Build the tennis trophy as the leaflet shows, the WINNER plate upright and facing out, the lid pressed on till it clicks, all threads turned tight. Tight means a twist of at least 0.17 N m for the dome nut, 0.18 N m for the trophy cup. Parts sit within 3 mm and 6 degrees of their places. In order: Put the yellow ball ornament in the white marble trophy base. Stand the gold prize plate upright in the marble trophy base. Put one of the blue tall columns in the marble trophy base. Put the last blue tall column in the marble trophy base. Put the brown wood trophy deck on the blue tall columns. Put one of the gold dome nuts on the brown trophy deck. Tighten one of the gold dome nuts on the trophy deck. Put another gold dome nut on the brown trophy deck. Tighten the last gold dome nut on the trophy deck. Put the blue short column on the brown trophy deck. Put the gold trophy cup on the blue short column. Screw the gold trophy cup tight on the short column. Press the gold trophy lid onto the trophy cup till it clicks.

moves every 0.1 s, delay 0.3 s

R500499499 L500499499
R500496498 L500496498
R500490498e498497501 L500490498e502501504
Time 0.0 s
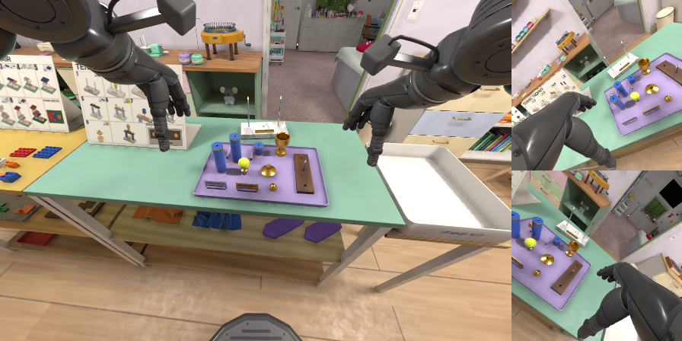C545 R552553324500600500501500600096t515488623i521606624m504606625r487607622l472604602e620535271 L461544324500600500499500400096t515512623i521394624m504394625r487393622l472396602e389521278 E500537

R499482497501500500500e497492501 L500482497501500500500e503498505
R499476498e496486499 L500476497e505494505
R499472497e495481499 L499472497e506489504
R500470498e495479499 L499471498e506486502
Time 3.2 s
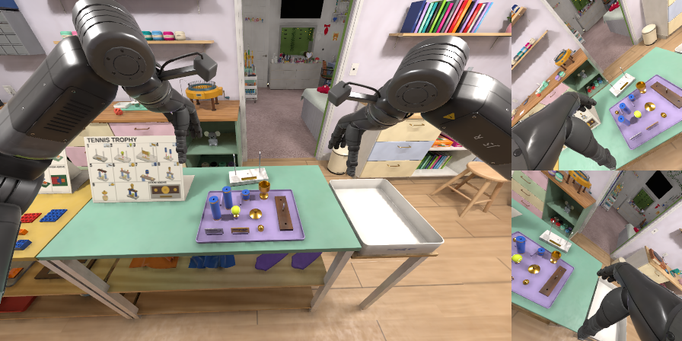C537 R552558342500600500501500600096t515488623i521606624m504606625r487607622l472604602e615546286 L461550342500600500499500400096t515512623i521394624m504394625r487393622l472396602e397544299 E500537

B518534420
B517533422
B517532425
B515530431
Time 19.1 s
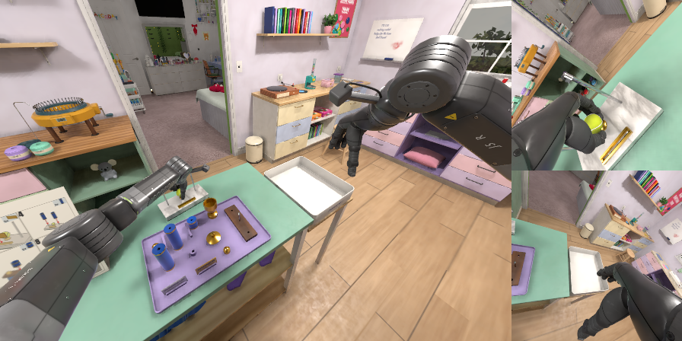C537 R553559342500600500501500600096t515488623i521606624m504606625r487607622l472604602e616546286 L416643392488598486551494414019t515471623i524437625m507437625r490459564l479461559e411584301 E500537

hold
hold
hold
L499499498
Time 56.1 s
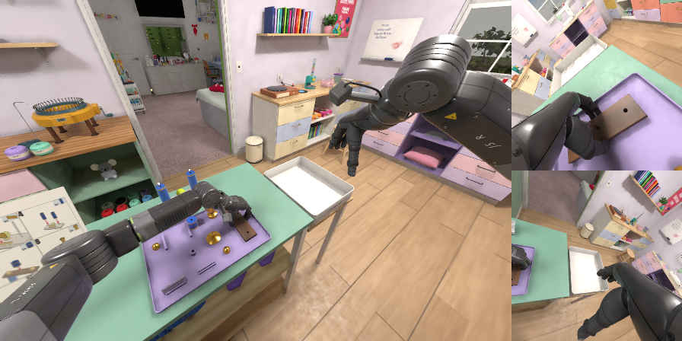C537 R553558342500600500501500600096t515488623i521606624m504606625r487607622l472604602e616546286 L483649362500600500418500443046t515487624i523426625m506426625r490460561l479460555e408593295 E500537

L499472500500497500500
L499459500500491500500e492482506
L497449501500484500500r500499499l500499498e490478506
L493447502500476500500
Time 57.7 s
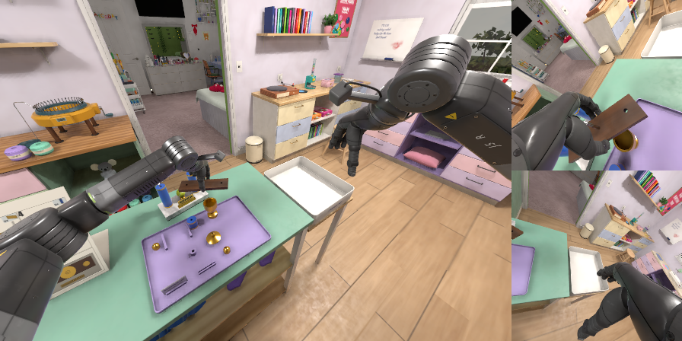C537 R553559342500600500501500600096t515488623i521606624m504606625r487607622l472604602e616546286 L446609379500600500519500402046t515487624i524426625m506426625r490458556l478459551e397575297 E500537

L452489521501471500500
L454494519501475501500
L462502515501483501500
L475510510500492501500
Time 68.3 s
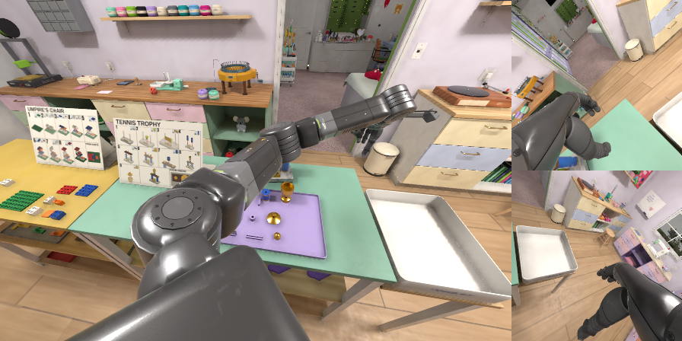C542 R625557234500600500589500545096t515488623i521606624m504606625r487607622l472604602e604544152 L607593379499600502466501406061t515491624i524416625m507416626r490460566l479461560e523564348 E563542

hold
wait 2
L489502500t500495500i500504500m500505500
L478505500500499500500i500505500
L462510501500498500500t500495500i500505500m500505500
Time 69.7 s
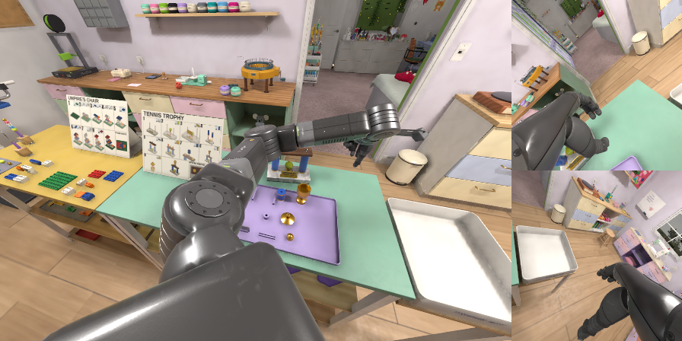C542 R625556228500600500591500541096t515488623i521606624m504606625r487607622l472604602e601544147 L583602375500600502467502406042t515482624i524425625m506425625r490460566l479461560e494571360 E566542

L443516500499497501500
L442516500499497500500
L442516500500497500500
L443517501500497500500
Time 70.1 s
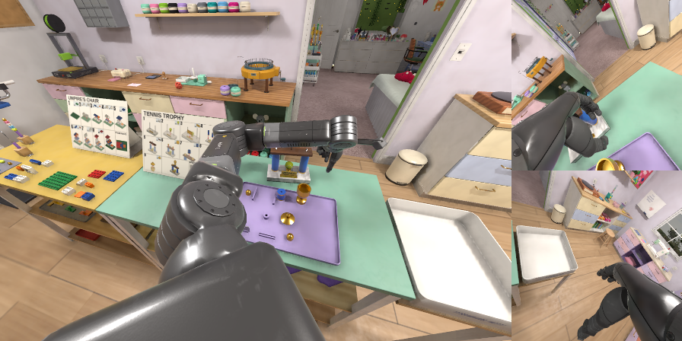C542 R625556228500600500591500541096t515488623i521606624m504606625r487607622l472604602e601544147 L561609376499600501470501405041t515481624i524425625m506425625r490460566l479461560e472568361 E566542

L443517500499497500500
L444517500499498500500
L443516500499498500500
L443516501500497500500e468458479
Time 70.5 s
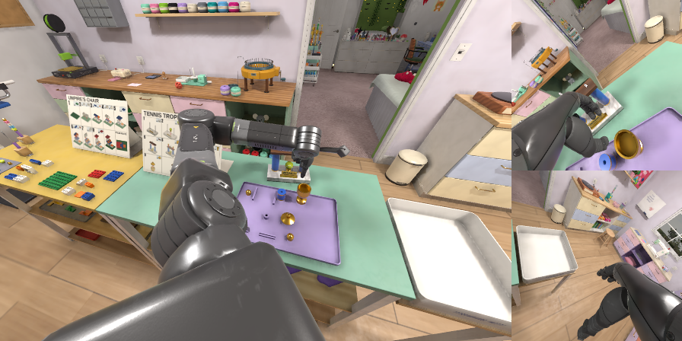C542 R625556228500600500591500541096t515488623i521606624m504606625r487607622l472604602e601544147 L538616376500600501474501403042t515481624i524425625m506425625r490460566l479461560e451554358 E566542

L443516501500497500500e473463478
L444516501500497500500
L444518500499497500500
L448521500499497500500
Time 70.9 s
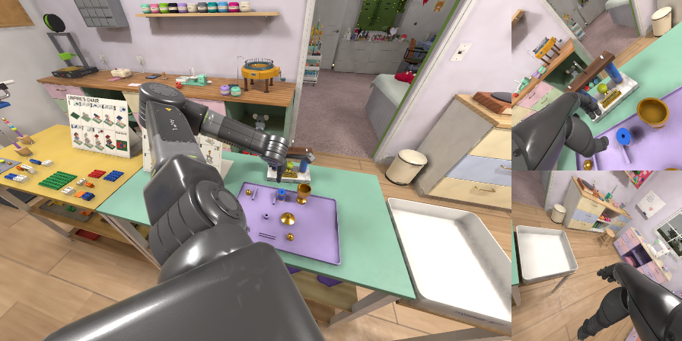C542 R625556228500600500591500541096t515488623i521606624m504606625r487607622l472604602e601544147 L516623377500600501478501403042t515481624i524425625m506425625r490460566l479461560e438538350 E566542

L455524500
L471525500500498501500
L486522500
L497514500
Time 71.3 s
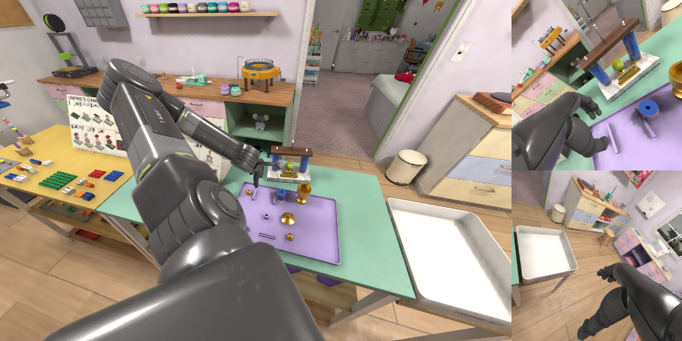C542 R625556228500600500591500541096t515488623i521606624m504606625r487607622l472604602e601544148 L495631377501600500481500402042t515481624i524425625m506425625r490460566l479461560e433529344 E566542

hold
hold
hold
hold
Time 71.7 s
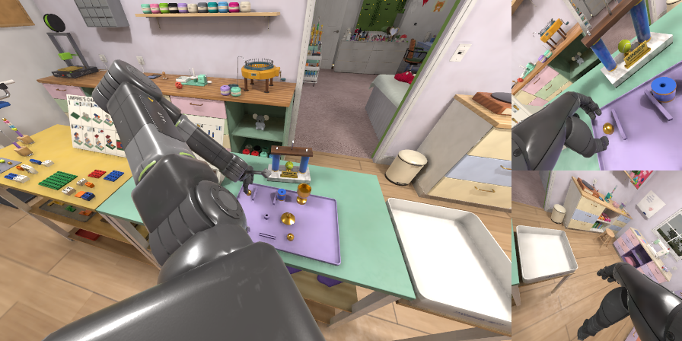C542 R625556228500600500591500541096t515488623i521606624m504606625r487607622l472604602e601544147 L489639377500600500482500402042t515481624i524425625m506425625r490460566l479461560e434531345 E566542

hold
hold
hold
L502499499
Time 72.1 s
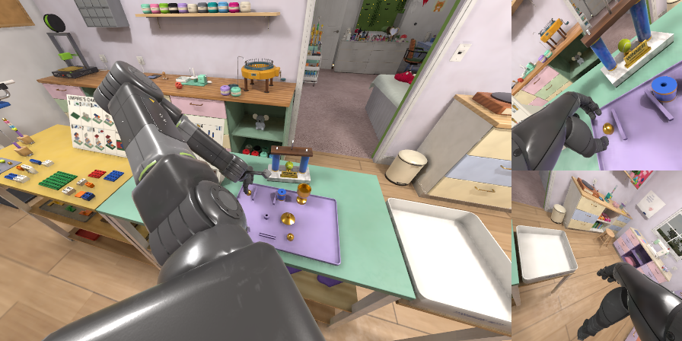C542 R625556228500600500591500541096t515488623i521606624m504606625r487607622l472604602e601544147 L489639377500600500483500402042t515481624i524425625m506425625r490460566l479461560e434531345 E566542

hold
L502499499
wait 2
L501499499
L501500499t500497500i500502500m500502500
L501509499t500494500i500505500m500505500
L502518499
L502521499t500495500i500505500m500505500
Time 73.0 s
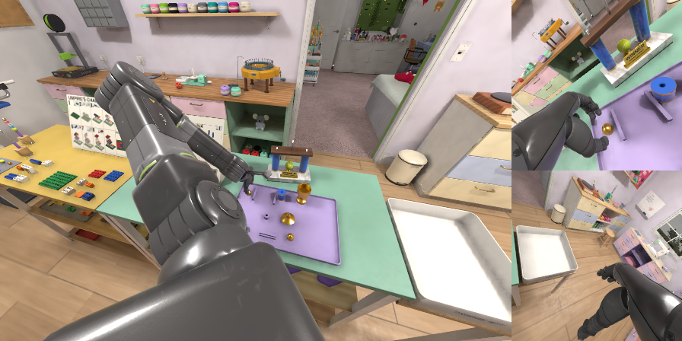C542 R625556228500600500591500541096t515488623i521606624m504606625r487607622l472604602e601544147 L490639377500600500483500402041t515481624i524425625m506425625r490460566l479461560e434532345 E566542

L501515500t500496500i500505500m500505500
L500507499t500496500i500505500m500505500
Lt500496500i500505500m500505500
Lt500496500i500505500m500505500
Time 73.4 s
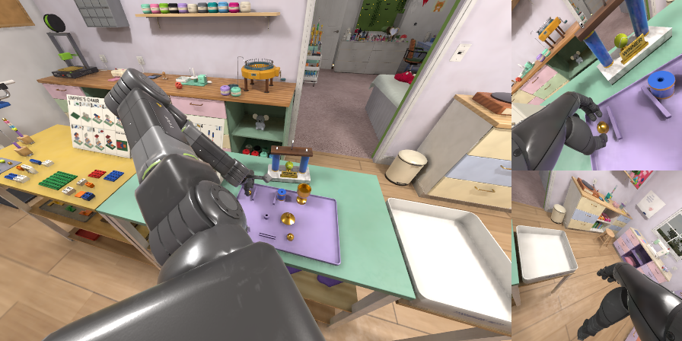C542 R625556228500600500591500541096t515488623i521606624m504606625r487607622l472604602e601544147 L490645377500600500482500402030t515475624i524431625m506431625r490460566l479461560e436537348 E566542

Lt500496500i500505500m500505500
L501499500t500501500i500505500m500501500
Lt500498499i500501499m500501499
Lt500493498i499502499m500503498r500500499l500500499
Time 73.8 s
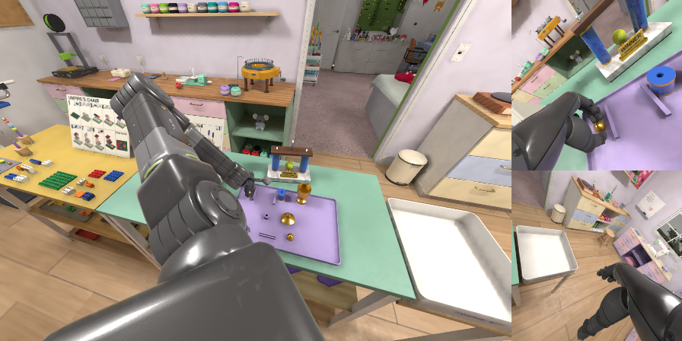C542 R625556228500600500591500541096t515488623i521606624m504606625r487607622l472604602e601544147 L490647377500600500483500402021t515472625i524437625m506436626r490460566l479461560e436537349 E566542

Lt501488497i499502499m500504498r500500497l500500497
Lt500491498l501500497
L501495500r500500497
L503487500500499500500i499504499r500500497l501499498
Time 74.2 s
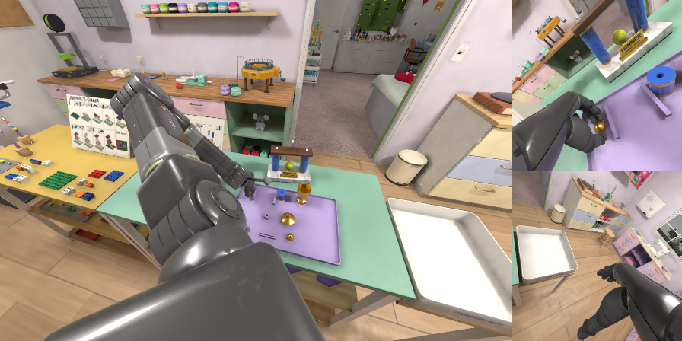C542 R625556228500600500591500541096t515488623i521606624m504606625r487607622l472604602e601544147 L490647377500600500483500402019t515471624i524438625m507437625r490460565l479460559e436537349 E566542

L510477504500494499500l500500498
L522469509500487499500r500500497l500500498
L532464514500481500500t501492498r500500497l500500498
L538461516500478501500t501491498m499505499l500499498
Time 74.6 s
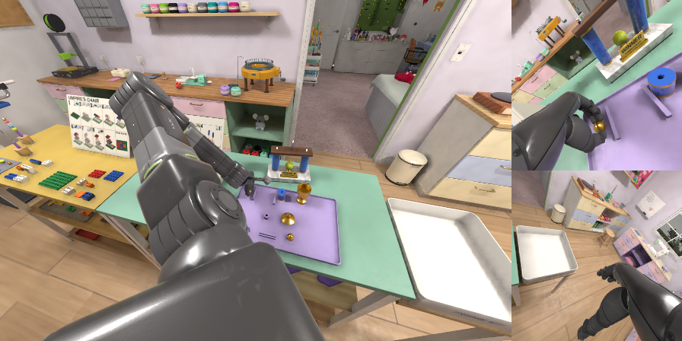C542 R625556228500600500591500541096t515488623i521606624m504606625r487607622l472604602e601544147 L491644377500600500484500401019t515471624i524438625m507437625r490460561l479460556e436536348 E566542

L539460517500476501500t501490498i500505499r500499498l500499498
L539460517500476500500r500499498l500499498
L538460517500476500500m500505498
L538460517500476500500r500499499
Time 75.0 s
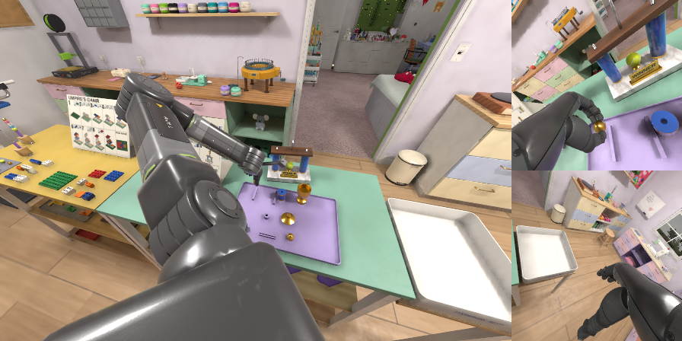C542 R625556228500600500591500541096t515488623i521606624m504606625r487607622l472604602e601544148 L502630383500600500509500400018t515470624i523438625m506437625r490460559l479460553e439541351 E566542

L539459516500476500500
L539459516500476501500
L534464514500479501500r499499499l500499499e553525513
L526473510500484501500e543507509
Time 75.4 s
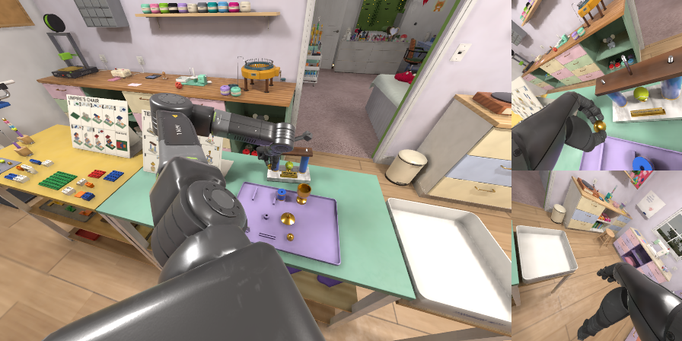C542 R625556228500600500591500541096t515488623i521606624m504606625r487607622l472604602e601544147 L517615390501600500541500409018t516470624i524438625m506437625r490459557l478459552e452554358 E566542

L518481507501489500500e530490506
L514484506501491500500e521482504
L512484506501491500500e520479503
L515483506501490500500e524476503
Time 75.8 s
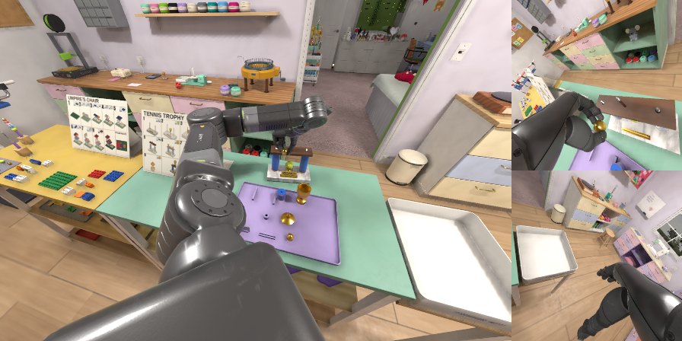C542 R625556228500600500591500541096t515488623i521606624m504606625r487607622l472604602e601544147 L529602395500600499563499422017t516470624i524439625m506437625r490458556l478458551e469559362 E566542

L524478510501485500500
L533473515501480500500
L539481517500477500500e565464491
L539494517501476500500e570476486
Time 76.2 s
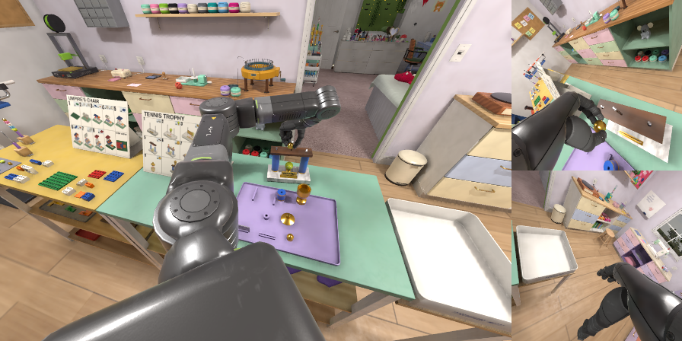C542 R626557228500600500591500541096t515488623i521606624m504606625r487607622l472604602e601545147 L535597398500600500573500431017t516470624i524439625m506437625r490458556l478458551e480550363 E566542

L531513514501480500500e560497485
L520534508501486500500e543516489
L509540504501492500500
L502533502
